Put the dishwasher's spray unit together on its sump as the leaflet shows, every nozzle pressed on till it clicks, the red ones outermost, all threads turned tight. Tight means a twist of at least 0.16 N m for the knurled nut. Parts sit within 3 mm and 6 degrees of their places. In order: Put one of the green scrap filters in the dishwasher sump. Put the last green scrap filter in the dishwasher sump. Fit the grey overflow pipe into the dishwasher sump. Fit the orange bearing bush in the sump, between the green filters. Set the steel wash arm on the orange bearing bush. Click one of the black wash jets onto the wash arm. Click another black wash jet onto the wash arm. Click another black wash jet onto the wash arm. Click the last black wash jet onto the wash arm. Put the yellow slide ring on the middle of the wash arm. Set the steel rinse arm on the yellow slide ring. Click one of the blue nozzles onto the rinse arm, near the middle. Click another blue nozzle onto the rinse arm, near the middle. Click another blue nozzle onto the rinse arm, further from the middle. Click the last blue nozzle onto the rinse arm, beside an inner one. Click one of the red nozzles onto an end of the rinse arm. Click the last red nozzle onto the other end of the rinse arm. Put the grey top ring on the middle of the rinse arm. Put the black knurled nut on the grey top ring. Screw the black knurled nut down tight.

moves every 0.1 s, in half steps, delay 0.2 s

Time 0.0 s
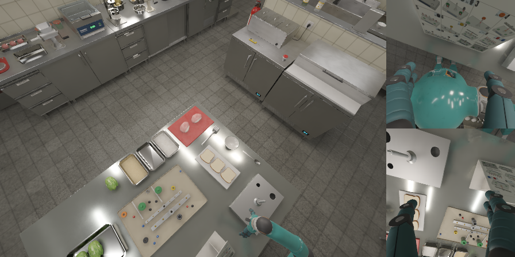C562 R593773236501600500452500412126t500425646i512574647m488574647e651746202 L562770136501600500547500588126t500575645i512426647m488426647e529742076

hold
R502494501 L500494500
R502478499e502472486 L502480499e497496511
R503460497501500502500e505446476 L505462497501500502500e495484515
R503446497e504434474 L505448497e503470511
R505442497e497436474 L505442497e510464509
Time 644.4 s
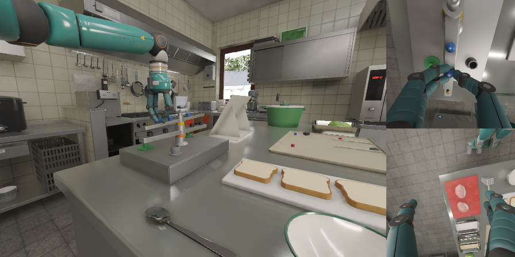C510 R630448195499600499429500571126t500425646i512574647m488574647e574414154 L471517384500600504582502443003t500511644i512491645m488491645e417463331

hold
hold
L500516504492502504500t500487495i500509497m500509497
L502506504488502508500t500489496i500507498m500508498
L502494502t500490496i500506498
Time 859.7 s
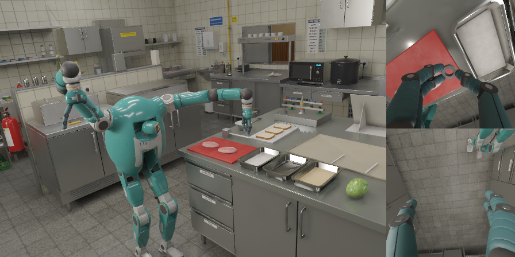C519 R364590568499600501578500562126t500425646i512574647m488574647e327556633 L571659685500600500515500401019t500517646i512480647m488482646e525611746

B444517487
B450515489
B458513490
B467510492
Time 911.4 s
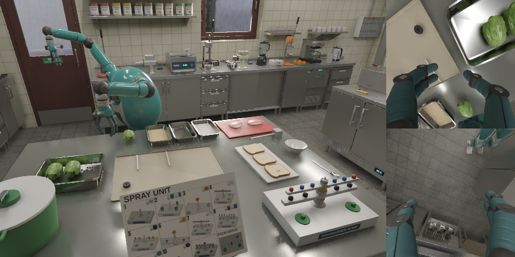C526 R227592744501600501567500425126t500425646i512574647m488574647e286558782 L388643537501600492406503534048t500533645i512468647m488468647e433604597

L539514446488494501500t500498500i500502500m500502500
L548542433484494499500t500500501i500499500m500501500
L552558429482494499500i500499500m500499500
L550564429480492501500t500501500i500499500m500499500
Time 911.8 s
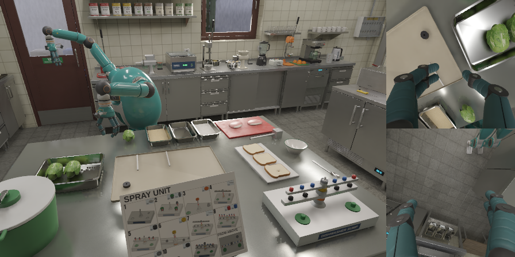C526 R227592744501600501567500425126t500425646i512574647m488574647e286558782 L393644530501599487405505531043t500530645i512471646m488470646e433604597

L548570431480492501500
L546572435480492501500
L547576437478492501500
L545578439478492503500
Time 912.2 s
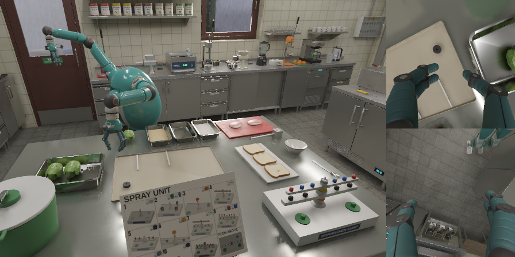C526 R227592744501600501567500425126t500425646i512574647m488574647e286558782 L404657514502597474403508525045t500532645i512469647m488469646e435609597

L541582444480492503500
L535582450480492503500
L524572465484494501500
L515556479490496501500
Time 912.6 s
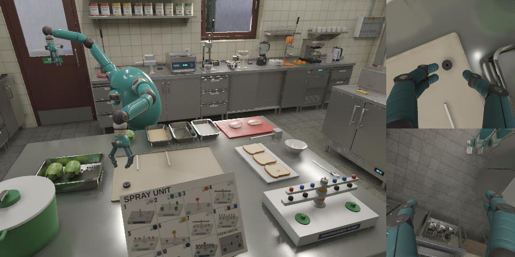C526 R227592744501600501567500425126t500425646i512574647m488574647e286558782 L414674501502592460402510518045t500532645i512469647m488469646e434617596

L508532492
L502512498
hold
hold
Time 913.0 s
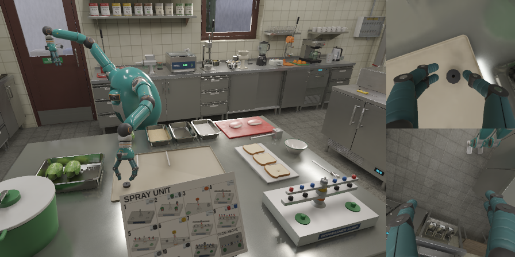C526 R227592744501600501567500425126t500425646i512574647m488574647e286558782 L418686496503589454402511514045t500532645i512469647m488469646e432624595

L498512504
L498524506
L498530504
L498530502
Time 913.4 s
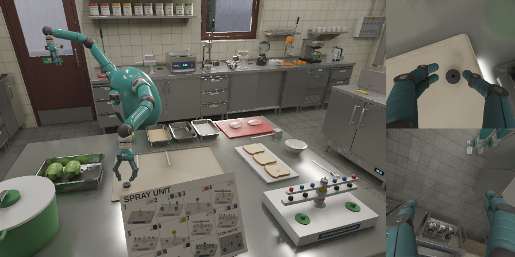C526 R227592744501600501567500425126t500425646i512574647m488574647e286558782 L418687496503588453402511514045t500532645i512469647m488469646e433624595

L500530500
L500530500
L500524500
L500516500
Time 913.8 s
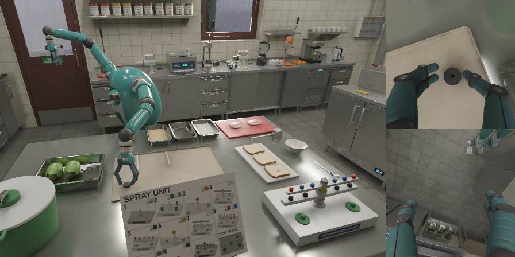C526 R227592744501600501567500425126t500425646i512574647m488574647e286558782 L418694496503588453402511514045t500532645i512469647m488469646e432627595

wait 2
L500504500
Lt500501501
hold
L500502502
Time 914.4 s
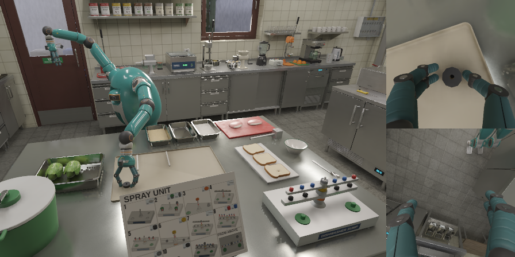C526 R227592744501600501567500425126t500425646i512574647m488574647e286558782 L418696496502588453402510514045t500531645i512469647m488469646e431629595

L498502502
hold
Lt500502500
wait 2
Lt500494500m500505501
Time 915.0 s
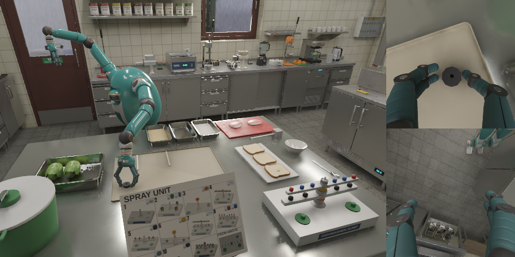C526 R227592744501600501567500425126t500425646i512574647m488574647e286558782 L417696497503588453402510514045t500531645i512469647m488469646e432629595

Lt500494501
Lm500505501
Lt500497501m500506500
Lt500497501m500506500
Lm500506500
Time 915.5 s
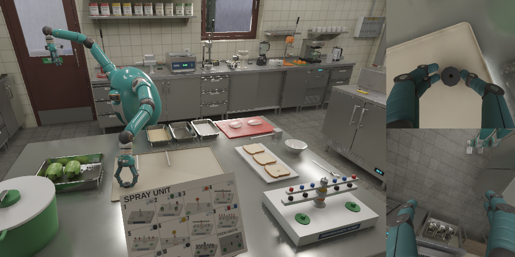C526 R227592744501600501567500425126t500425646i512574647m488574647e286558782 L417696497503588453402511514038t500526646i512469647m488472647e432629595

Lt500497500m500503500
Lt500499500m500501500
hold
hold
L502494500
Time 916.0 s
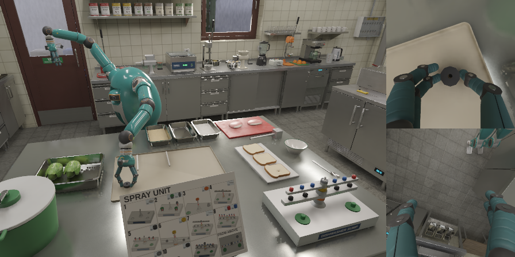C526 R227592744501600501567500425126t500425646i512574647m488574647e286558782 L417696497503588453402511514035t500525647i512469647m488476648e432628595

L502482500
L500466498t500499500m500502500
L500460500t500497500m500503500
L500472500t500496500m500504500
L500490500
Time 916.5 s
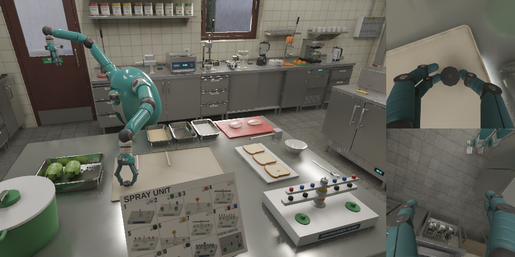C526 R227592744501600501567500425126t500425646i512574647m488574647e286558782 L417693497503588453402511514035t500525647i512469647m488475648e433626595

Lt500496500m500505499
Lt500496500m500506499
L500498502
L495492520
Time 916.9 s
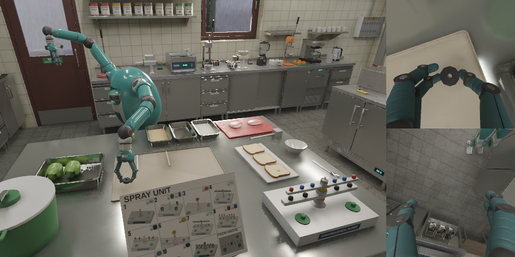C526 R227592744501600501567500425126t500425646i512574647m488574647e286558782 L417689497503588453402511514034t500523647i512469647m488476648e433625595

L488488543498500500500
L484492567
L479502583
L477514591
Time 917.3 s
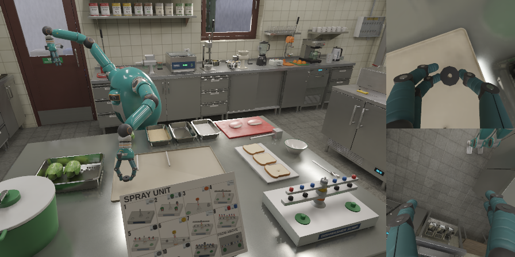C526 R227592744501600501567500425126t500425646i512574647m488574647e286558782 L416688501503588453402511514033t500523648i512469647m488476649e439620597

L477522585500502500500
L485532559
L492536531502500500500
L495530512
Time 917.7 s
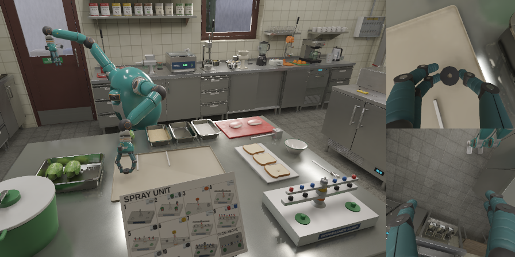C526 R227592744501600501567500425126t500425646i512574647m488574647e286558782 L412690520503588452402511514033t500523648i512469647m488476649e450610604

L498518502
L500508500
hold
hold
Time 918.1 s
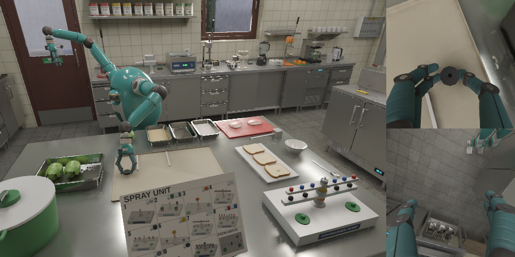C526 R227592744501600501567500425126t500425646i512574647m488574647e286558782 L411696524503588453402511514033t500523648i512469647m488476649e450611604

hold
Lt500498500m500503500
Lt500501500m500501500
Lt500502500i500498500m500499500
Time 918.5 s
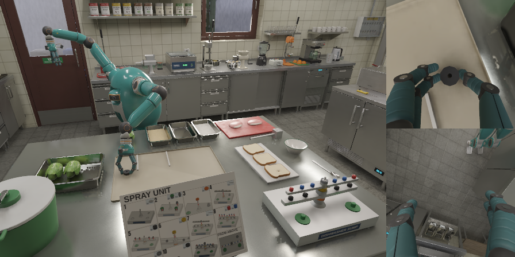C526 R227592744501600501567500425126t500425646i512574647m488574647e286558782 L411696524503588453402510514033t500523648i512469647m488476649e450611604

Lt500503500i500497500m500497500
Lt500504499i500495500m500496499
Lt500511498i500492500m500493499
Lt500514497i500491500m500493498
